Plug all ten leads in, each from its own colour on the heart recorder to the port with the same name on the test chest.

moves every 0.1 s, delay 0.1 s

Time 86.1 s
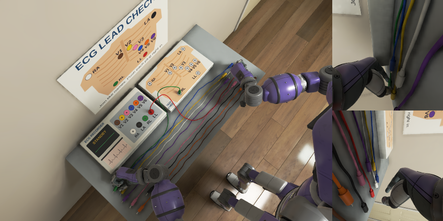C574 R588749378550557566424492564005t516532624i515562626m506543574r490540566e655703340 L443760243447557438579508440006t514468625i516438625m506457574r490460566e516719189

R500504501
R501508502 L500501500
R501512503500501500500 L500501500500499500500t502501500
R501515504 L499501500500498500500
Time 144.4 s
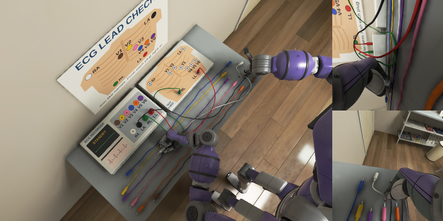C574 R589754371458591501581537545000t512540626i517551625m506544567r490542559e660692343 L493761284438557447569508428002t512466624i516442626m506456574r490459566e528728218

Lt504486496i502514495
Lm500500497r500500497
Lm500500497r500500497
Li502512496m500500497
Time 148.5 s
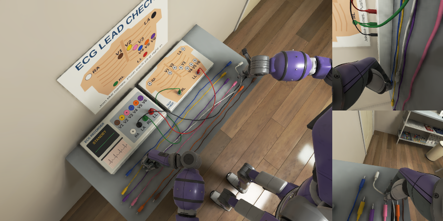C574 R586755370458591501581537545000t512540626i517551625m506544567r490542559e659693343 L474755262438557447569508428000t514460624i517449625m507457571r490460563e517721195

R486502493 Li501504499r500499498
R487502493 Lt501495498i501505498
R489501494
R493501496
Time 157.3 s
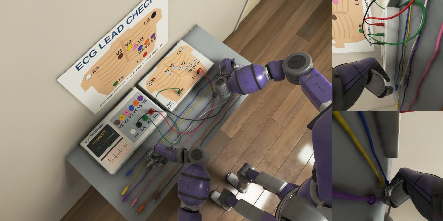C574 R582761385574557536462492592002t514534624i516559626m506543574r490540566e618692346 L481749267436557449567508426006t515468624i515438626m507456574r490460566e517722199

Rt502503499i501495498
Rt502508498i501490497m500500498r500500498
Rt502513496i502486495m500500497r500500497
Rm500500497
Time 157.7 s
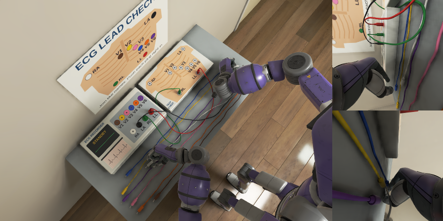C574 R582761385574557535462493592001t513535624i516557626m507543573r490540565e618692346 L481749267436557449567508426006t515468624i515438626m507456574r490460566e517722199

Rm500500497r500500497
Rt503509497i502490497m500500497r500500497
Rt502506498i501493498m500500497
Rm500500497r500501497
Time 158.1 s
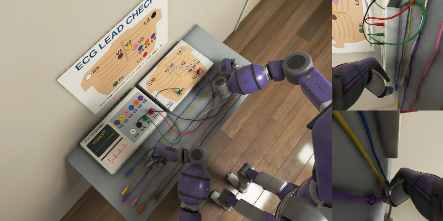C574 R582761385574557535462492592000t513535624i516557626m507543569r490540561e618692346 L481749267436557449567508426006t515468624i515438626m507456574r490460566e517722199

Rt502508498i501491497m500500497
Rt502507499i501493498m500501498
Rt502509498i501491497
R500500500t502513496i502486495m500500499
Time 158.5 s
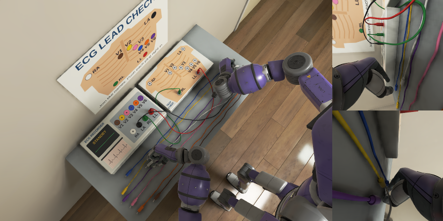C574 R582761385574557535462492592001t513535625i516557626m507544566r490541559e618692346 L481749267436557449567508426006t515468624i515438626m507456574r490460566e517722199

R500499501t503517494i503483493m500500498r500501499
R500497501t503514496i503485495m500500497r500501498
R500495500t502513496i502487495
R500491500m500501498r500501498
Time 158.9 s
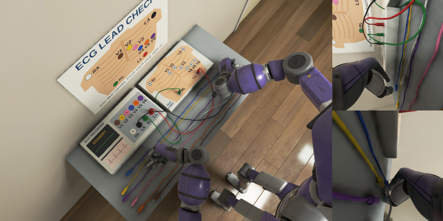C574 R582760385574557535462493592000t514535625i516557626m507544564r490542557e618691347 L481749267436557449567508426006t515468624i515438626m507456574r490460566e517722199

R500490500e501491503
R500493500
hold
hold
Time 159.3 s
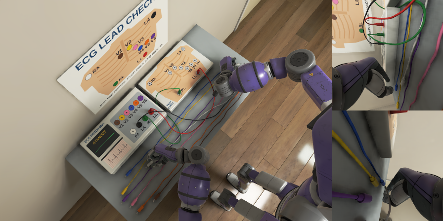C574 R582757385574557536462492592001t514535625i516557626m507545563r490543556e619689348 L480749267436557449567508426006t515468624i515438626m507456574r490460566e517722199

hold
R499496499500500502500
R496491499499501504500
R489483498499502508500
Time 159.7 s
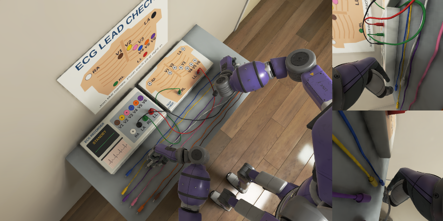C574 R581755385573559535462492592001t514535625i516557626m507545563r490543556e619688348 L481749267436557449567508426006t515468624i515438626m507456574r490460566e517722199

R481477496499503512500
R471472493498504515500
R465471492498505517500
R463470492498505517500
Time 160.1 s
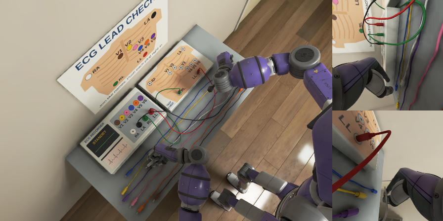C574 R571746382562573530469487594001t514535625i516557626m507545563r490543556e620684349 L481749267436557449567508426006t515468624i515438626m507456574r490460566e517722199

R463471492498505517500e486488499
R463471491498505517500
R464472491498505517500
R464473491498504517500
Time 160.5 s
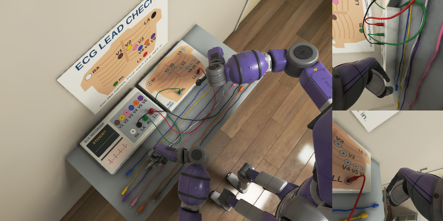C574 R554733378543587524480484597001t513535625i516557626m507545563r490543556e613680349 L480749267436557449567508426006t515468624i515438626m507456574r490460566e517721199

R463474492498504518500
R462483491498505517500
R459489490498505518500t503515495i503486495e479498492
R459495490498505518500t503517494i503483494
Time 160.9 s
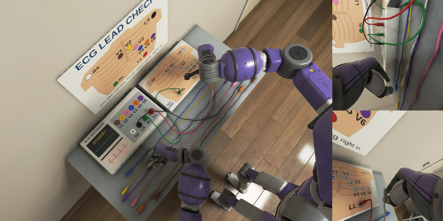C574 R536724374520596518492483598001t513535625i516557626m507545563r490543556e606678346 L481749267436557449567508426006t515468624i515438626m507456574r490460566e517721199

R459498490498504518500t503520493i503481492
R459501490498504518500t504522492i503478491
R458501490498505519500t504524490i505476489
R458502490498505518500t505527489i505474488
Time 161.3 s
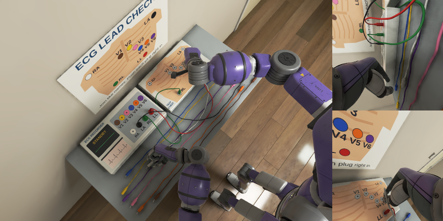C574 R517724369494599514503486599000t513536624i516556626m507545563r490543556e596680341 L481749267436557449567508426006t515468624i515438626m507456574r490460566e517721199

R458502489499505518500
R458502489499505519500e478504483
R459502490498504519500e479502483
R459501490498504518500
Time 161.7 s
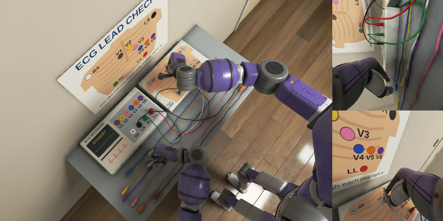C574 R497724365468594513514492599000t513536624i516556626m507545563r490543556e586682334 L481749267436557449567508426006t515468624i515438626m507456574r490460566e517721199

R462502490499504516500
R472501493499503513500
R482500496500502509500
R492500498
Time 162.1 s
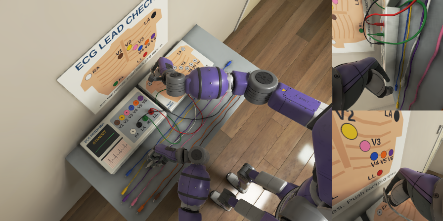C574 R482724361449585512520498598000t513536624i516556626m507545563r490543556e578683325 L480749267436557449567508426006t515468624i515438626m507456574r490460566e517721199

Rt504520493i503480492
R500500500500500500500t503513496i502487495
hold
hold
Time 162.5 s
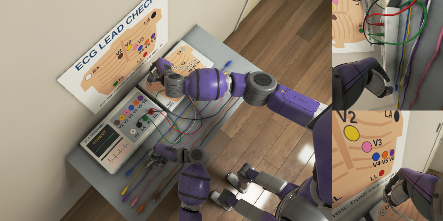C574 R481724361448584513521498598000t511536624i519556626m507545563r490543556e576684323 L481749267436557449567508426006t515468624i515438626m507456574r490460566e517721199

hold
hold
R499504500
R498508500500500501500t504512496i501488496
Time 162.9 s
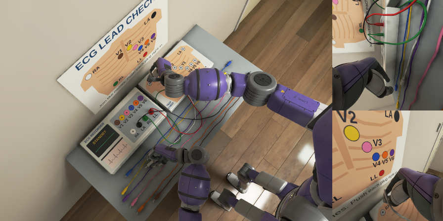C574 R481724361448584513521498598000t512535625i516556626m507545563r490543556e576684323 L481749267436557449567508426006t515468624i515438626m507456574r490460566e517721199

R498514499t504512497
R497519499499501501500t504512497i502489497
R496521499499501502500t504511497
R496521500500501502500
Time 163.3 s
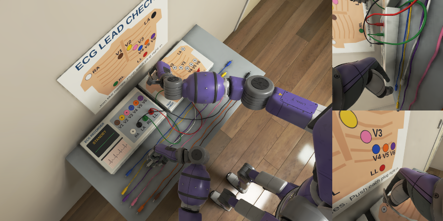C574 R480731360447584512522499598001t512535625i516556626m507545563r490543556e575686321 L481749267436557449567508426006t515468624i515438626m507456574r490460566e517721199

R497522500500500502500
R497520499500500502500e495504492
R498515499e495500494
R498509500500501501500m500500501e496499495
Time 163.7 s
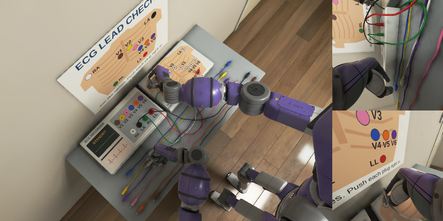C574 R478740360444582513522500598001t513535625i517556626m507545563r490543556e573689317 L481749267436557449567508426006t515468624i515438626m507456574r490460566e517721199

R499504500r500500501e498500497
Re500500499
hold
hold
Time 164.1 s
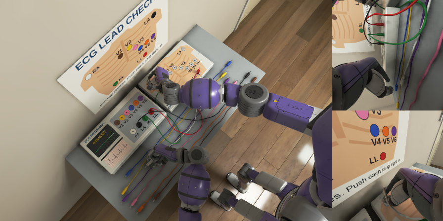C574 R478742360444582513523500597001t513535625i517556626m507545563r490543556e572689315 L480749267436557449567508426006t515468624i515438626m507456574r490460566e517722199

hold
R500502500499500500500
R501504501498500501500
R501506501497500501500
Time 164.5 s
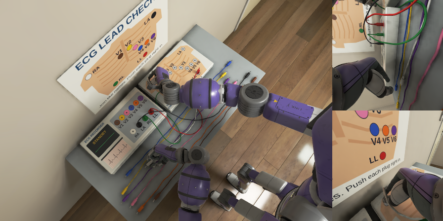C574 R478742360444582512523501597001t513535625i517556626m507545563r490543557e572689315 L480749267436557449567508426006t515468624i515438626m507456574r490460566e517722199

R502507502497500501500
R501507500498500501500
R500506500
R500504500
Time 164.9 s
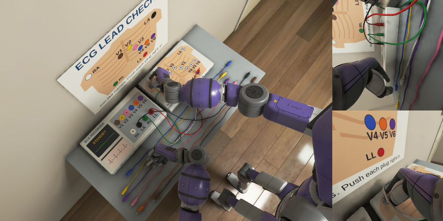C574 R478745360442581509523505597001t513535625i517556626m507545563r490543557e572690315 L481749267436557449567508426006t515468624i515438626m507456574r490460566e517722199

R500504500
hold
Rt502513496i501488495
Rt503515496i502486495
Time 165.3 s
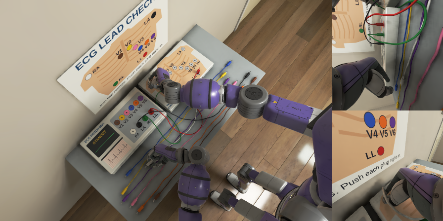C574 R478746361442581509523505597001t514535625i517556626m507545563r490543557e572690314 L481749267436557449567508426006t515468624i515438626m507456574r490460566e517722199

Rt502517495i502484494m500500499r500500499
Rt503518494i503483494
Rt503520493i503481492
Ri504480492
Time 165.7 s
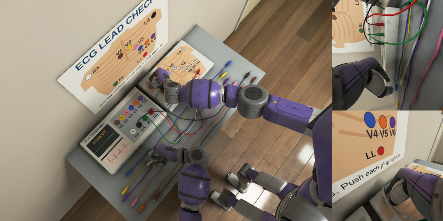C574 R478746360442581509523505597001t513535625i516556626m507545563r490543556e572690314 L481749267436557449567508426006t515468624i515438626m507456574r490460566e517722199

R500503500
R500504500
hold
hold
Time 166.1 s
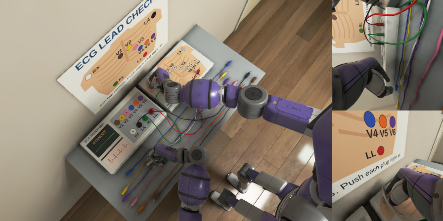C574 R478746361442581509523505597000t513535625i516556626m507545563r490543556e572690314 L481749267436557449567508426006t515468624i515438626m507456574r490460566e517722199

R500504499
R501505499
R501505499
hold
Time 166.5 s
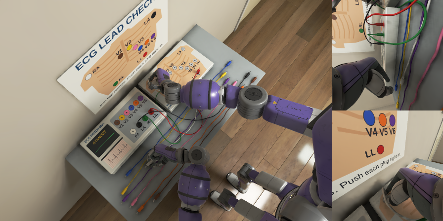C574 R478747360442581509523505597000t513535625i516556626m507545563r490543556e572691314 L481749267436557449567508426006t515468624i515438626m507456574r490460566e517722199

hold
hold
hold
hold
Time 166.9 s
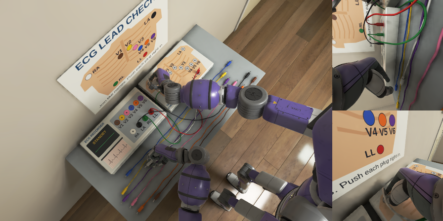C574 R478747360442581509523505597000t513535625i516556626m507545563r490543556e572691314 L481749267436557449567508426006t515468624i515438626m507456574r490460566e517722199

R500503500
Rt505528488i505473487
R500504499t505532486i506470485
Rt505532485i506470484
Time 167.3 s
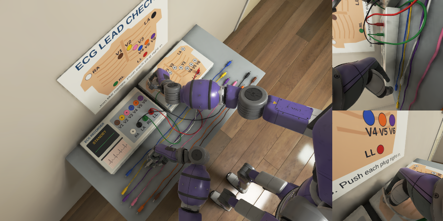C574 R478747360442581509523505597000t513536625i516556626m507545563r490543556e572691314 L481749267436557449567508426006t515468624i515438626m507456574r490460566e517722199

R500504499
R500505499
R500507499
R500509499
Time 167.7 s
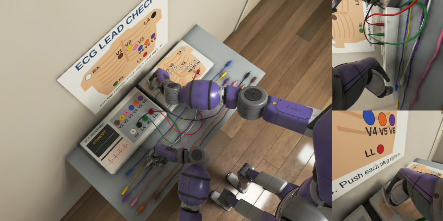C574 R478748360442581510523505597000t513536625i516555626m507545563r490543556e571691313 L481749267436557449567508426006t515468624i515438626m507456574r490460566e517722199

R501512499
R501513499
R501513498
R500511498
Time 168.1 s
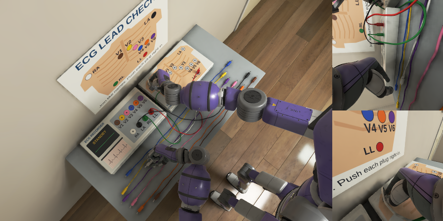C574 R478749360442581510523505597000t513536624i516555626m507545563r490543556e571691312 L481749267436557449567508426006t515468624i515438626m507456574r490460566e517722199

hold
hold
Rt508521491i505477488
Rt507516494i503482491m500500501
Rt507513495i503485493m500499501r500499501
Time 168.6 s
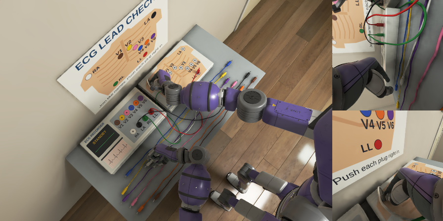C574 R479751361443581510523505597000t510545621i517550624m507545563r490543556e571692311 L481749267436557449567508426006t515468624i515438626m507456574r490460566e517722199

R498502498t506507498i501491496m500499503r500499503
R500499500t505496501i499502499m500500506r500499505
R500499500t505488503i498510501m499499510r500500507
R501498499t505488502i498510501r500499506
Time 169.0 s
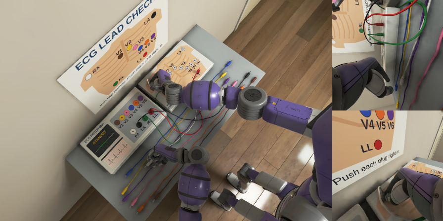C574 R480751361443581509523505597000t510542622i517552624m507545567r490542560e572692313 L480749267436557449567508426006t515468624i515438626m507456574r490460566e517722199

R503496498t505490502m500499504r500499505
R507494499t504494501m500500502r500498503
R513490499t501499500i500502500
R518487499500499498500
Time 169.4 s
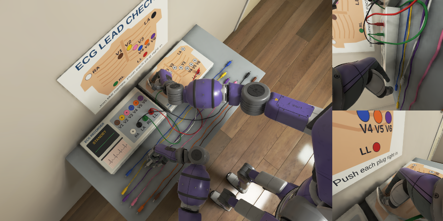C574 R482748360442581509523505597006t516531625i515561625m506544574r490540566e575693318 L480749267436557449567508426006t515468624i515438626m507456574r490460566e517722199

R525486499501497495500t499501500
R531485500503495491500e528493530
R536486501505494488500e528489528 L499500501
R541486502506492485500
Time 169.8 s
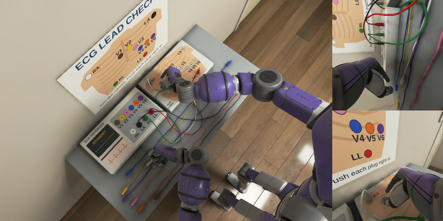C574 R494742360450586510518499598006t515531624i516562625m506544575r490540566e587692331 L480749267436557449567508426006t515468624i515438626m507456574r490460566e517722199

R543487502505491484500
R542486503505492484500 L499500500
R541487502506492484500
R542487502506491483500e526484517 L499501501
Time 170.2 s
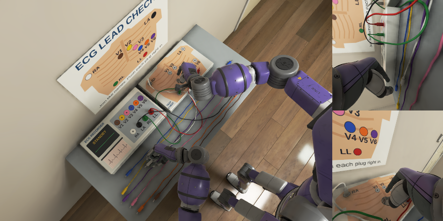C574 R513736361469594513505488599006t515532624i516562625m506544575r490540566e600688341 L480749267436557449567508426006t515468624i515438626m507456574r490460566e517722200

R542488502505491483500e525482515 L499501501
R543487502506492483500 L499500501
R543490502506492483500
R542496502506492484500
